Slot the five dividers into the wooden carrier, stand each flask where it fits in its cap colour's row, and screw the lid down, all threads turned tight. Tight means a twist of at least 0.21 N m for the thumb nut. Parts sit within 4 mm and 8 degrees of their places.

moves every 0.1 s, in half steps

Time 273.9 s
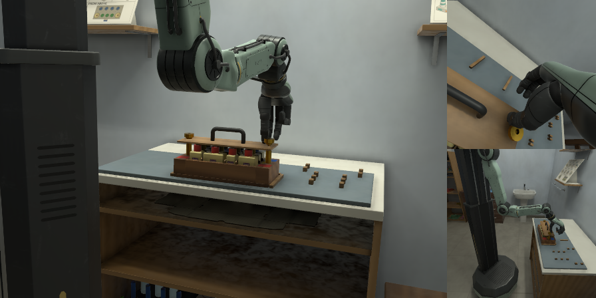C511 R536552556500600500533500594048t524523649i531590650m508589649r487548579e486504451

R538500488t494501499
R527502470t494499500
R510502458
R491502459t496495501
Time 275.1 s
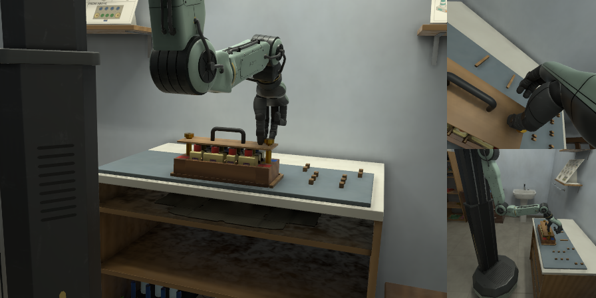C511 R532552553500600500533500594051t523520649i531590650m508589649r487548579e484505448

R532500527t501508500
R539498506t497502500
R536498486t496499499
R523500471
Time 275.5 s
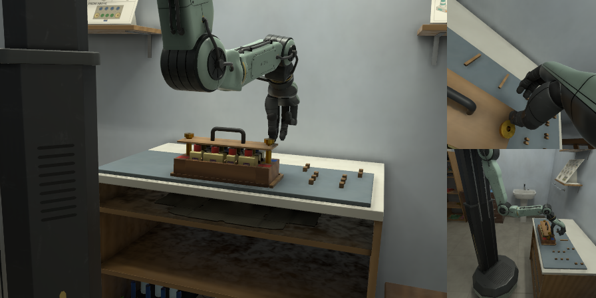C511 R540552554500600500533500594044t522527648i531590650m508589649r487548579e488504452

R508502461t496496500
R492502461t497493501
R477502469t499490501
R468502482t502490501
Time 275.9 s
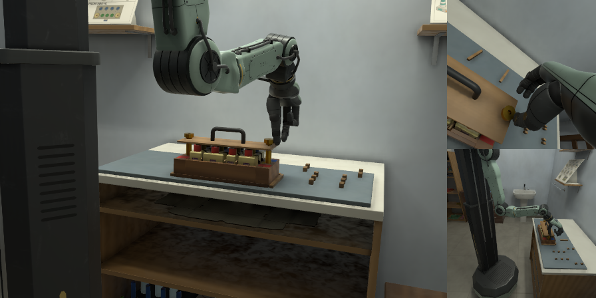C511 R539552547500600500533500594046t513525648i531590650m508589649r487548579e485505446

R465504493t505491501
R473502501t509495501
Rt510500501
Rt508504501
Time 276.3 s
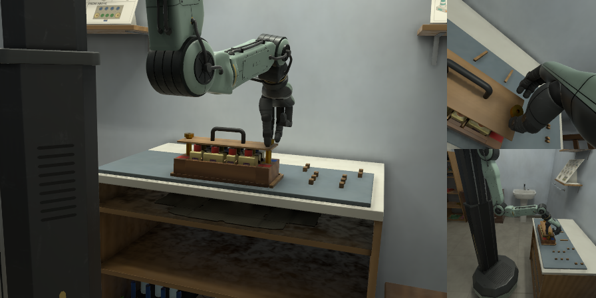C511 R535552546500600500533500594056t519514649i531590650m508589649r487548579e483505444

Rt506506500
Rt504508500
Rt503510500
Rt502511499
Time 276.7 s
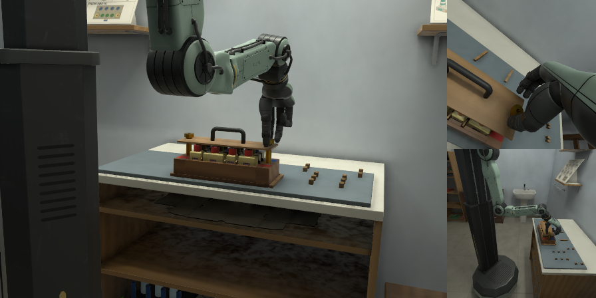C511 R535552546500600500533500594054t522516649i531590650m508589649r487548579e483505444

Rt502511499
Rt501512499
R491498513t501512499
R484498525t500513499
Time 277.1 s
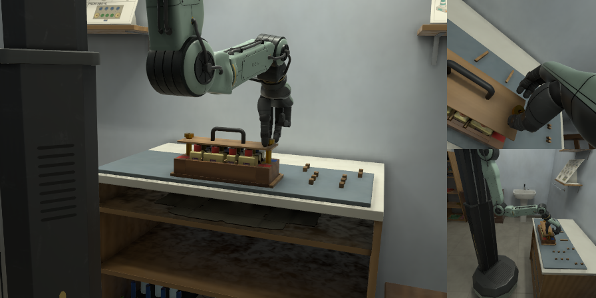C511 R533552547500600500533500594053t522518649i531590650m508589649r487548579e483505444

R486498535t500514499
R496498538t499515498
R514498536t497512498
R529500530t497504499
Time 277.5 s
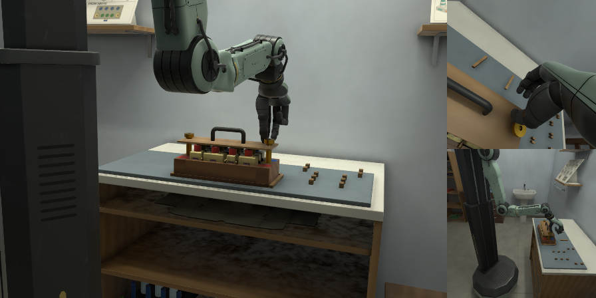C511 R534552555500600500533500594038t521532647i531590650m508589649r487548579e485504449

R536500511t498494501
R537498490t499491501
R526498472t499492501
R509500463
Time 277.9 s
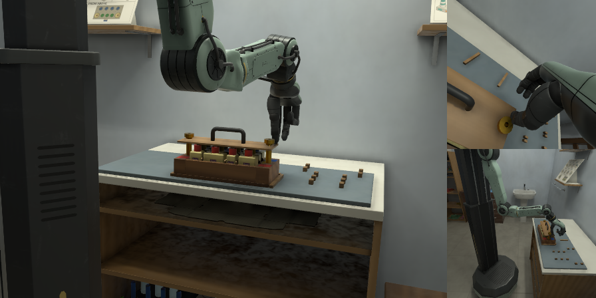C511 R541552552500600500533500594042t520528648i531590650m508589649r487548579e488504451

R492502463t500495500
R479504468t501492501
R470502481t503490501
R461502494t506490501
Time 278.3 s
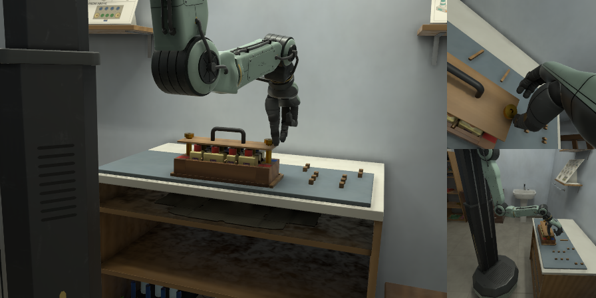C511 R538552546500600500533500594050t512521648i531590650m508589649r487548579e484505446

R461502508t509494501
R464502522t511500501
R480500532500500500500t509506501
R495500536t505508500
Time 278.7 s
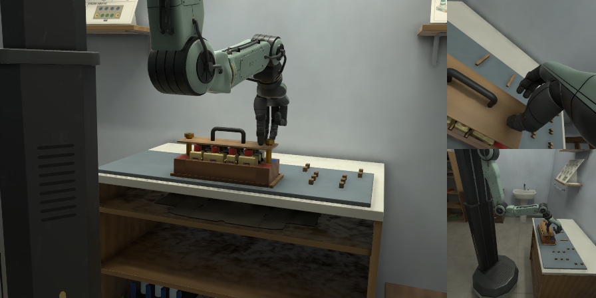C511 R532552551500600500533500594053t523517649i531590650m508589649r487548579e483505446

R513500532t502507500
R528498526t499505499
R536498509t496502499
R539500492
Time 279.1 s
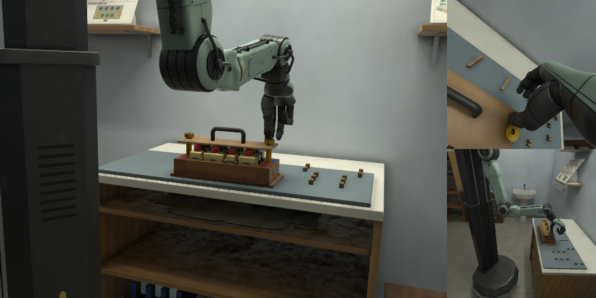C511 R538552555500600500533500594046t523525648i531590650m508589649r487548579e487504452

R528500472t496499500
R510500460t496497501
R494502460t497495501
R479504468t499492501
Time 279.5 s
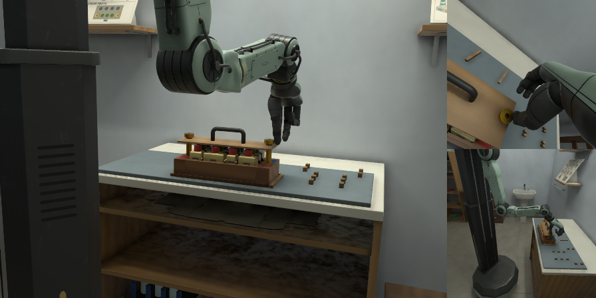C511 R540552548500600500533500594043t516528648i531590650m508589649r487548579e486504448

R470502481t502491501
R463502493t504492501
R463502510t508495501
R466502521t510501501
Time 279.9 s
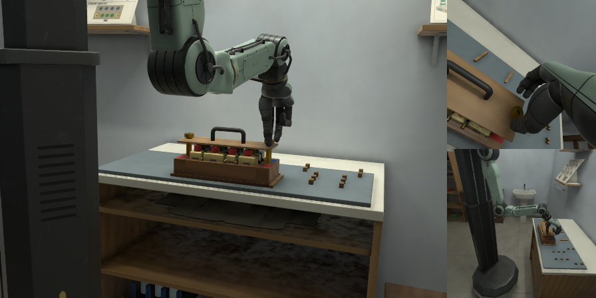C511 R534552547500600500533500595058t516513649i531590650m508589649r487548579e483505445

R479500530t509506500
R495500536t506509500
R513500534t502509500
R528498528t500507500
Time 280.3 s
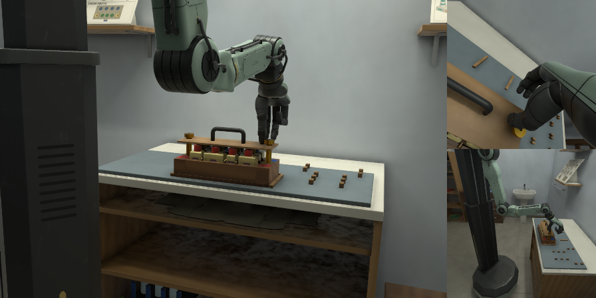C511 R534552555500600500533500594049t524522649i531590650m508589649r487548579e485504449

R536498509t498504500
R539500490t496501499
R528500472t497499499
R511500462t496497500
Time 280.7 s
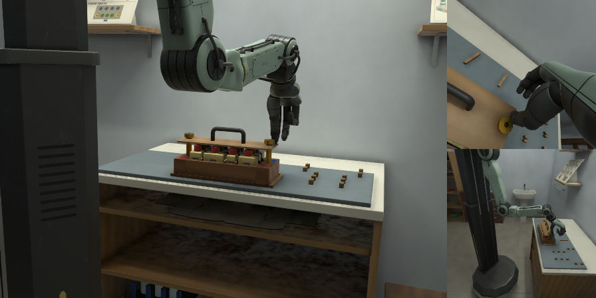C511 R541552552500600500533500594042t521528648i531590650m508589649r487548579e488504451

R492502463t497494500
R479502468t499492501
R470502481t502490501
R463502493t505490502
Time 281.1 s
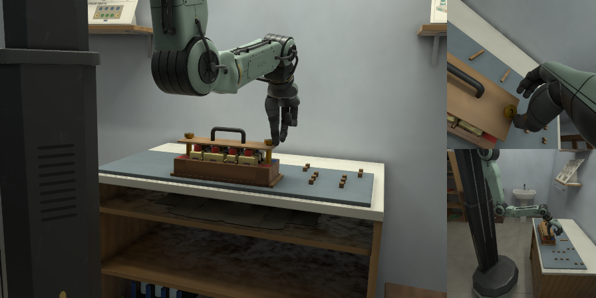C511 R538552546500600500533500594049t511521648i531590650m508589649r487548579e484505446

R471502499t509494501
Rt511500501
Rt509504500
Rt507506500
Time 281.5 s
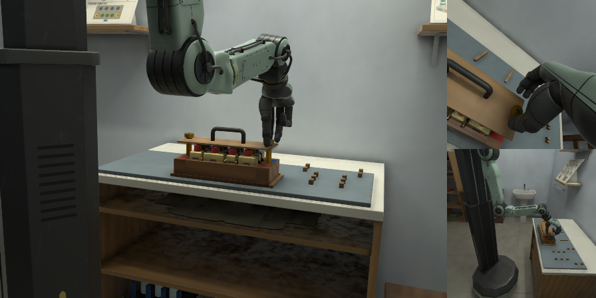C511 R535552546500600500533500595056t521515649i531590650m508589649r487548579e483505444

Rt505508500
Rt503509500
Rt501510500
Rt500511500
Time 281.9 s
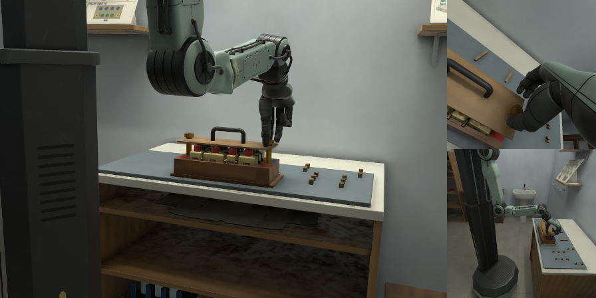C511 R535552546500600500533500594054t522517649i531590650m508589649r487548579e483505444

Rt500511499
R495498512t500512499
R485498521t500512499
R483500531t500513498
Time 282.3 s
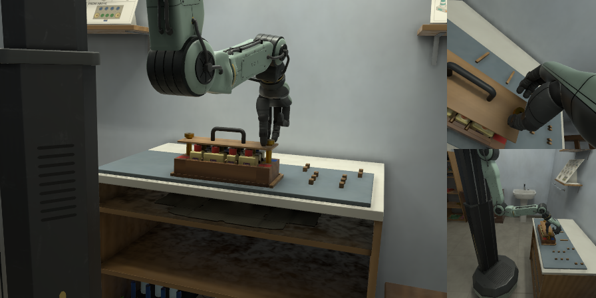C511 R532552548500600500533500594052t522519649i531590650m508589649r487548579e483505445

R492500539t499514498
R508498537t497512498
R525498533
R535500516t498496500
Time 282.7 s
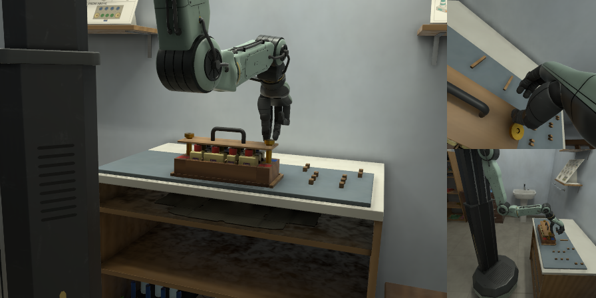C511 R535552556500600500533500594039t520532647i531590650m508589649r487548579e486504451

R538498496t499492501
R529500478t500492501
R514498465t500495501
R499500463
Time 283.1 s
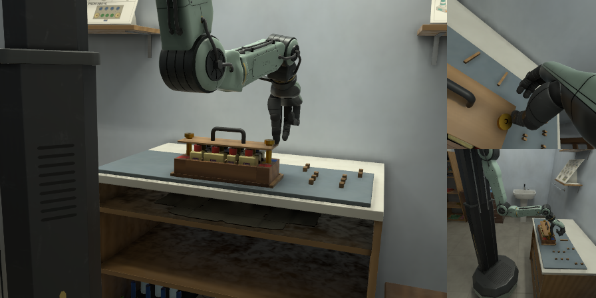C511 R541552551500600500533500594041t519529648i531590650m508589649r487548579e487504450

R483502467t500493501
R473504476t502490501
R464504489t505489501
R459502502t509489501
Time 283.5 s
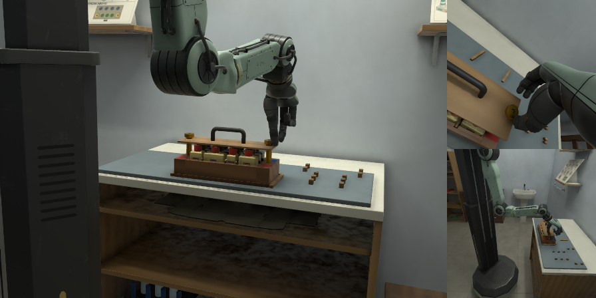C511 R536552547500600500533500595052t511518648i531590650m508589649r487548579e484505445

R461502517t512496501
R470502510501494502500t514502501
R482500488500486500500t508507501
R497500472500472500500t501506500
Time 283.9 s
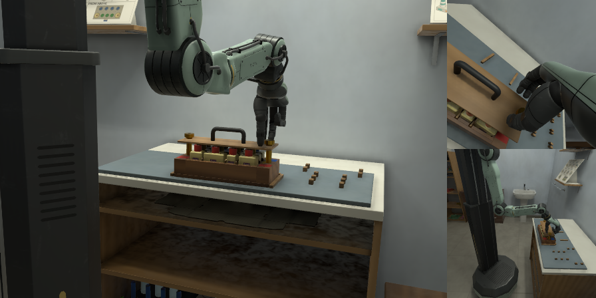C511 R531552546500600500525500597052t525518649i531590650m508589649r487548579e482505444

R509498471501456502500t496505500
R514500476501448502500
R511500487500442500500
R505502497498434501500
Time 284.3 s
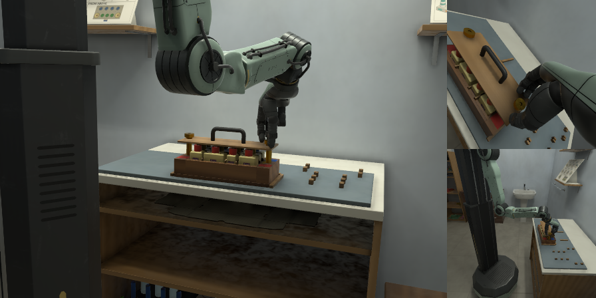C511 R533552542500600501483500598048t520522649i531590650m508589649r487548579e486505446

R502500501498428501500t499500499
R500500500498424501500t499500499
R500500500500422500500t499500500
R502498501501422502500
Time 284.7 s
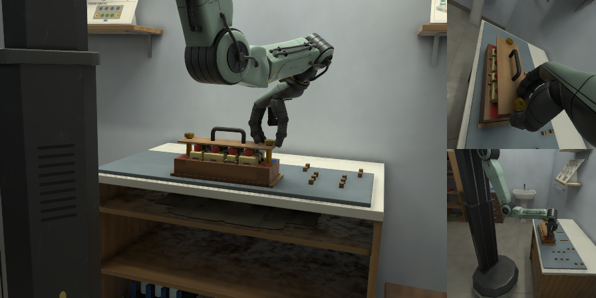C511 R533552542501600501431500572048t520522648i531590650m508589649r487548579e498500457

R501500502499422502500
R501500502498420501500
R500498500498426499500
R500498500498434499500
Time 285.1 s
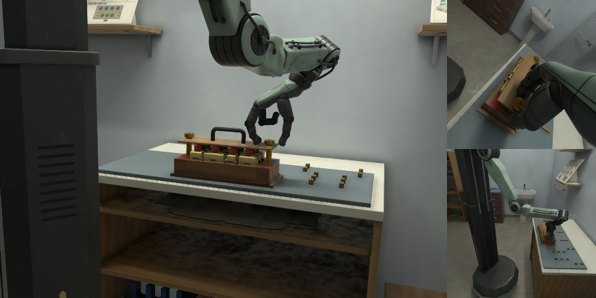C511 R533552542500600501403500522048t519522649i531590650m508589649r487548579e508492472

R498498501498452501500
R498500501498478501500
R498500501
hold
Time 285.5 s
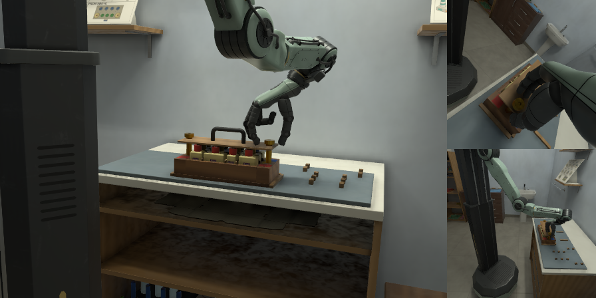C511 R533552542500600501400500506048t519522649i531590650m508589649r487548579e511488477

hold
Rt500504500i500497500m500497500
Rt500505500i500496500m500496500
Rt500505500i500496500m500496500
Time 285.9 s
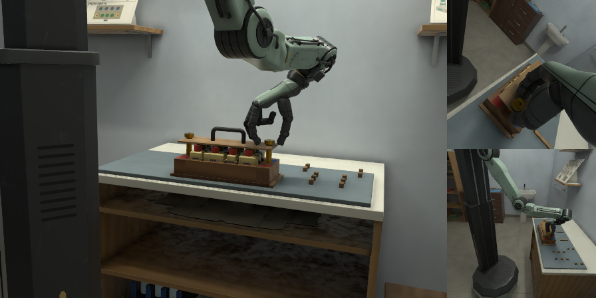C511 R533552542500600500400500507041t520526649i531587650m508586649r487548579e511488477

Rt500504500i500496500m500496500
Rt500504500i500496500m500496500
R502500499t500504500i500496500m500496500
Rt500504500i500496500m500496500
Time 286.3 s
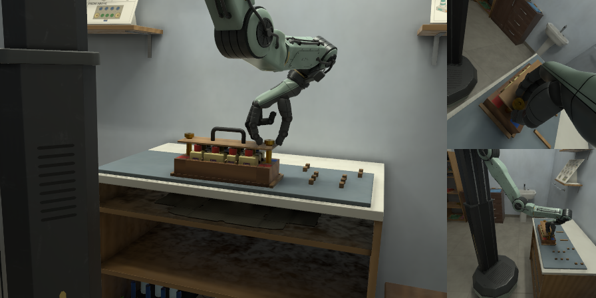C511 R533552542500600500400500507032t520530649i531582650m508581649r487548579e511488478

Rt500504500i500496500m500496500
Rt500505500i500496501m500496501
Rt500505500i500496501m500496501
Rt499500500i500495500m500495500
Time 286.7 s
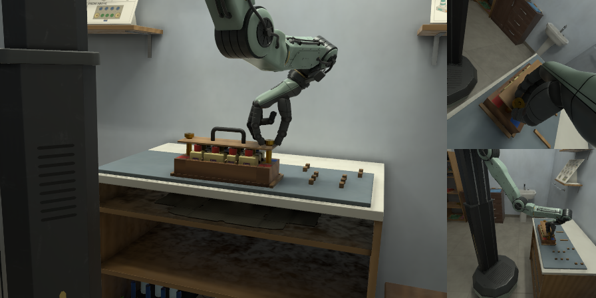C511 R533552542500600500400500507024t520534649i531577651m508576650r487548579e511488478

Rt500499500i500493500m500494500
Ri500493499m500494499
Rt500505499i500498499m500499499
Rt501514497i499496498m499497498r500501498
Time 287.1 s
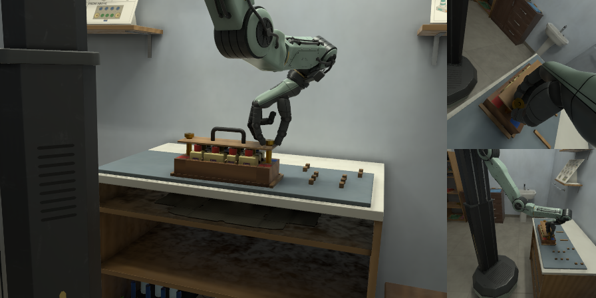C511 R533552542500600500400500507021t520533649i531573650m508573650r487548579e511488478

Rt501521495i498494498m499494497r500500496
R500500500500520500500t502522493i498491497m499492496
R500500500500556500500t502520494i498490497m500491496r500500497
R498500501500578500500t502520494i498489496r500500497
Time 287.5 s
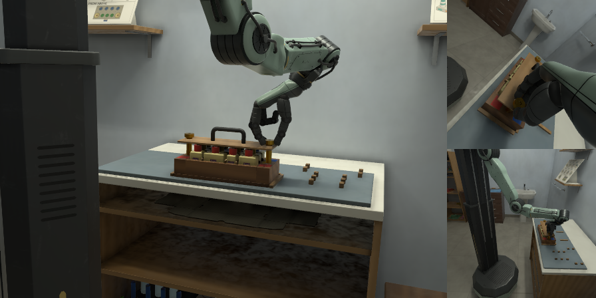C511 R533552542500600500406500534018t516536648i531573650m508574650r487548575e509491473

R498500501500584500500t505519495i498490497m500489496r500500497
R499500502502586499500m499489496r500500497
R499498502502586499500t509520495r500501497
R500498500502584499500
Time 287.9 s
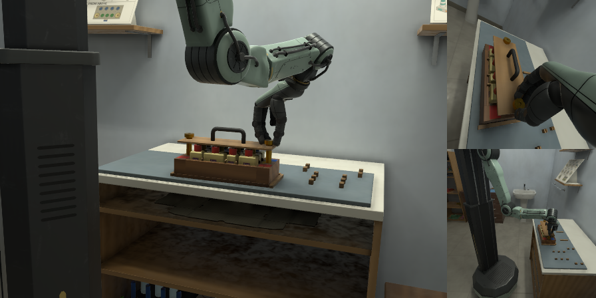C511 R533552542500600500446500584017t513536648i531572650m508572649r487549571e498500458

R498500499502580499500t512521494r500501497
R495500497500576500500
R497498497500570500500t515521494m500493497r500501498
R498500499501566498500
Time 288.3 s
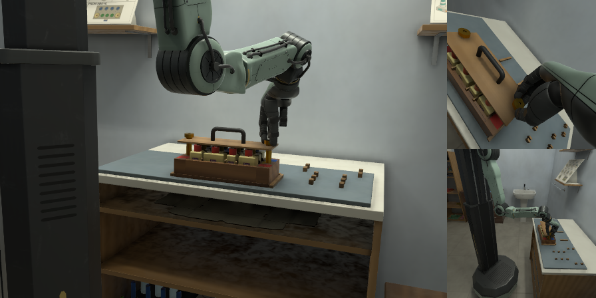C511 R534552542499600500500500600017t513537648i531573650m508572650r487550568e487505446

R496500501499562498500t514520494r500502499
R494500500499558498500
R494500502499556498500t516520494i498489496
R496500501499556498500
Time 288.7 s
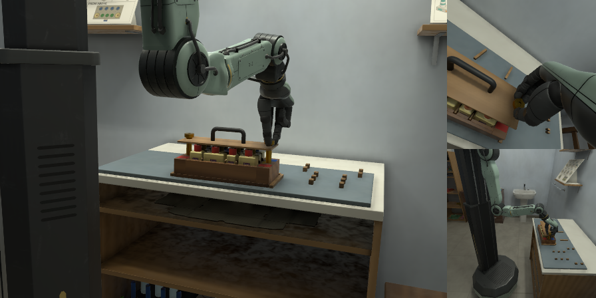C511 R533552542499600500543500591018t517536649i531572650m508574650r487552568e480506440

R498502501500556500500
R500502500499556498500t507520494i497492497m499488495
R502500499498556499500
R503500497498558501500t499517495i498494498m499486494
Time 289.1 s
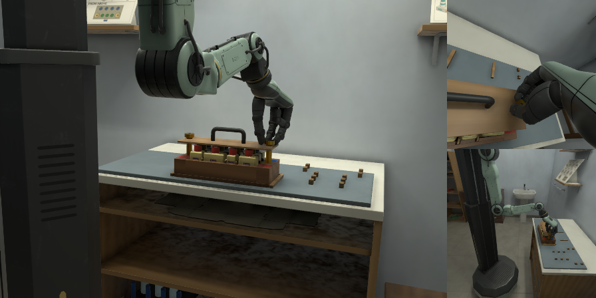C511 R533552543500600501576500565011t528541648i529568648m508575650r487552568e478506440

R503502495498560501500
R502502493498562501500t495513496i500497499m499485494
R502502493498568501500
R502502491496564501500t495511497i500498500
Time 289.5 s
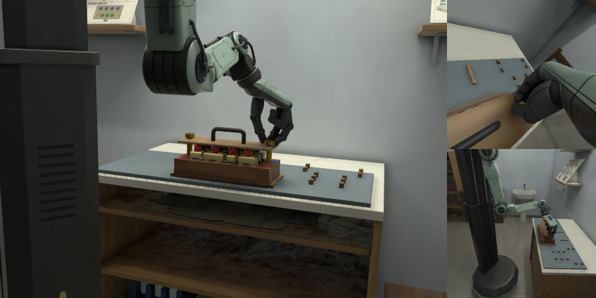C511 R533552543500600502598500521006t526544647i529565647m508574650r487552568e480505447

R500502494496538499500
R498502492496514499500t495511497i500498500m500489496
R496502491t496511496i500498499m500489496
Rt496511496i500497499m500488495
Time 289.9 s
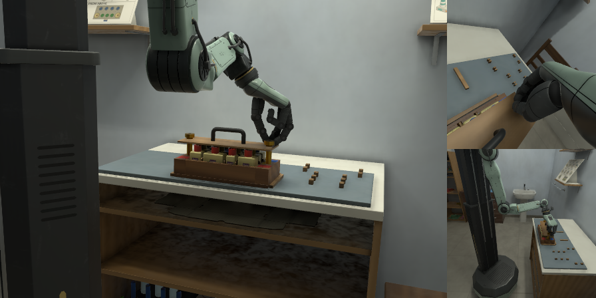C511 R533552543501600501599499510002t525548647i530564648m509574651r487552568e480504452

Rm499487495
Rt495503499i500503501m499493497r500499503
Rt494491501i501512502m499502498r500497508
Rt494483502i501513502m499507499r500498508
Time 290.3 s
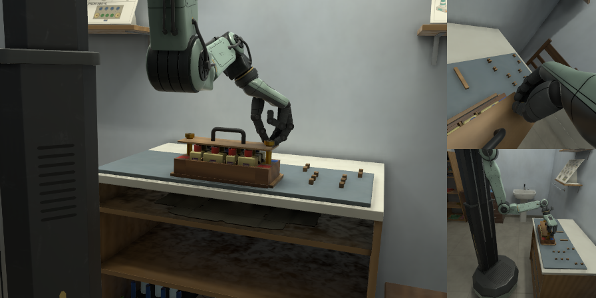C511 R533552543501600501599499510009t525545647i530570649m509576650r487549573e480504452

Rt494482502i501514501m499508499r500499507
Rt493484502m499507500r500499505
Rt498494500m500503500r500499504
Rt499500500m501500500
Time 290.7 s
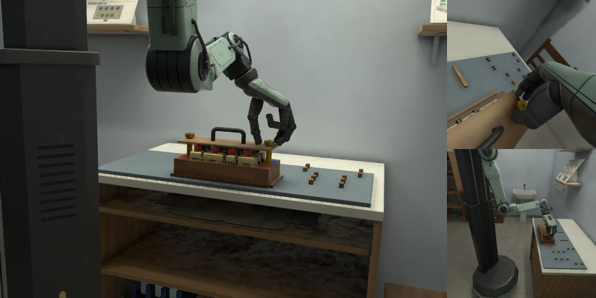C511 R533552542501600500599499510035t518528649i531581650m508583650r487548579e480504452

Rt501503499m500499500
Rt501502500m500499500
R500500500501492502500
R500498500501466502500
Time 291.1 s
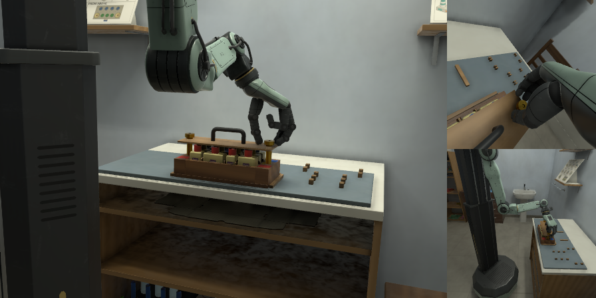C511 R533552542500600500599500516032t519530649i531581650m508582650r487548580e480504451

R499498498500444500500
R499498498500436500500
R499498498502436499500
R502498499502440499500
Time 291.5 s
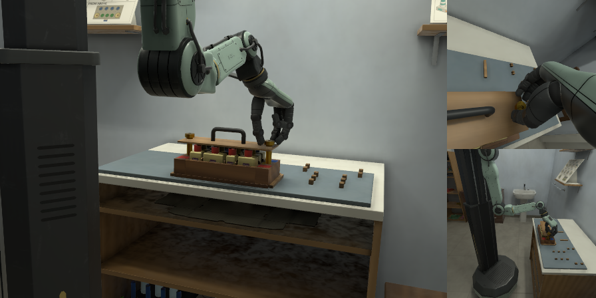C511 R533552542500600499580501560032t519530649i531581650m508582650r487548580e479506442

R502500499502442499500
R502500499502444499500
R501500498502446499500
R502500499502446499500t498502499
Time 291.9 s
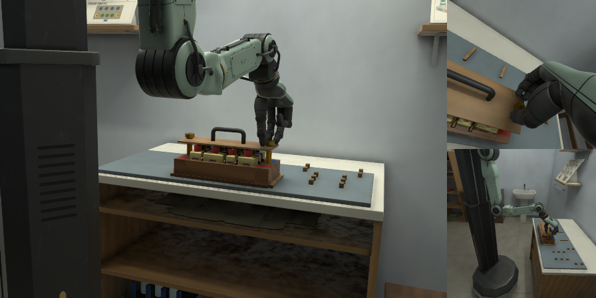C511 R533552542500600500548500588034t522529649i531581650m508582650r487548580e479506439

R502500499500446500500
R504498501500444500500t497504499
R504500501501442502500t497504500
R502500501501440502500t497505500
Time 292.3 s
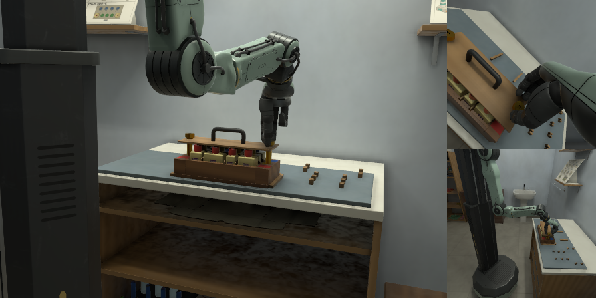C511 R533552541500600500506500600035t521527649i531581650m508582650r487548580e483506443

R504500501500434500500t496506499
R505498503500430500500t497506499
R503498505501426502500t497506499
R502500506501422502500t498507499
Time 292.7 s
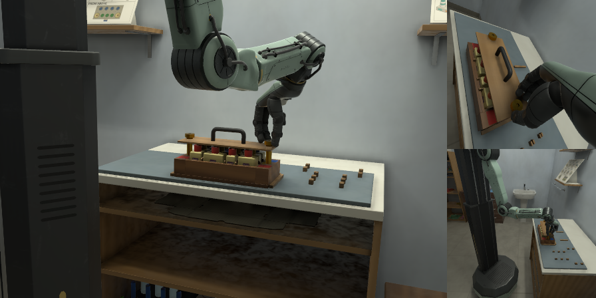C511 R533552541500600500453500588034t518529649i531581650m508582650r487548580e493503452

R499500504498420501500
R499498502498420501500
R499498502499442502500t500505499
R499498502499474502500
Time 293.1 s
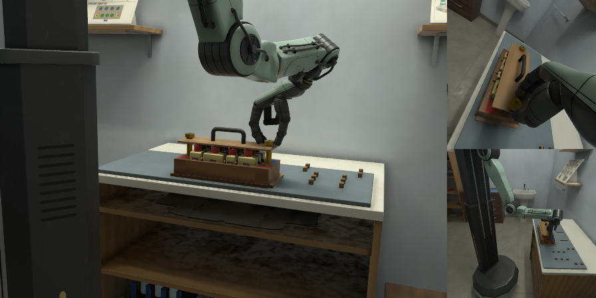C511 R533552542500600500417500556030t517533649i531581650m508582650r487548580e504497464

Rt501503499
hold
Rt502503499i500501500
R498500494t502501500i500498500m500497500
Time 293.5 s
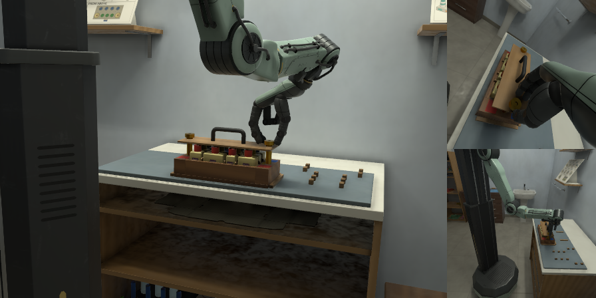C511 R533552542500600500417500555030t517532648i531582650m508582650r487548580e504496465

R498502486t502500500i500496500m500495500
R496502486t502499500
R497500490i500496500m500495500
Rt501499500i500496500m500495500
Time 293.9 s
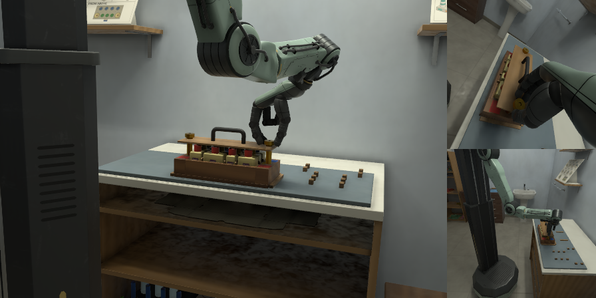C511 R533552539500600500417500555026t519531648i531577650m508576650r487548580e503497463

Rm500495500
Ri500496500m500498500
Ri500496501m500501500
R502500499500508500500i500496500
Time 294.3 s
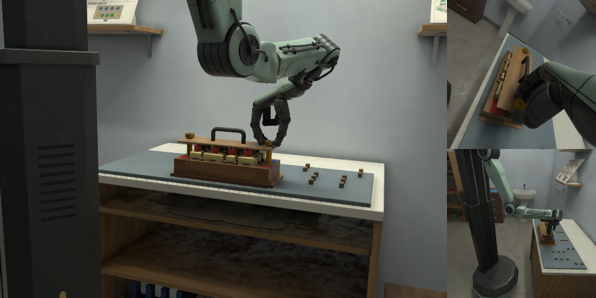C511 R533552540500600500417500556024t519531648i531573650m508575650r487548580e503497463

R502500499500520500500t500501500i500500499m500498499
R500500500500528500500t501510498i499496498m500494498r500500498
R500500500500530500500t502522495i498491497m499488496r500500496
R502500499502530499500t503531490i497485495m499484493
